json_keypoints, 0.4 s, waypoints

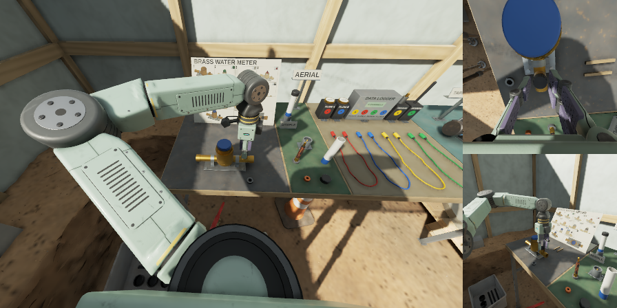R 626 -31 84, 0 0 -100, 100 -10 0, 32. Camera 233 3 521, 65 3 -76, 4 -100 0
{"arm": {"points": [626.0, -31.2, 203.6, 600.0, -28.1, 83.6, 652.1, -33.3, 83.6]}}

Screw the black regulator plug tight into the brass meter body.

{"arm": {"points": [625.7, -30.9, 203.5, 606.6, -29.1, 83.5, 644.9, -31.9, 83.5]}}
